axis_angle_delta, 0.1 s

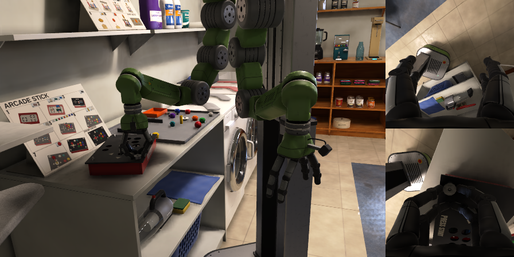R 468 42 71, 0 0 -100, 100 -7 0, 23, tips 19 -19 147, 18 20 146, -18 8 142, -18 -7 142. L 86 440 75, 0 0 -100, 92 39 0, 126, tips 18 74 147, 18 -74 147, -18 -74 147, -18 74 147. Base. Camera 498 1123 477, -20 -93 -29, -97 23 -5

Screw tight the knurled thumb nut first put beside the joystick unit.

right position: 0.8 0.1 0.1; rotation: 0.00 0.00 1.00 26.6; gripper: 3.3; thumb: 0.0 -0.6 0.0; index: 0.0 0.6 0.0; middle: 0.0 0.9 0.2; ring: 0.0 -1.0 0.2
left position: 0.0 0.0 0.0; rotation: 0.98 0.21 0.01 0.1
base: 0.0 0.0 0.0
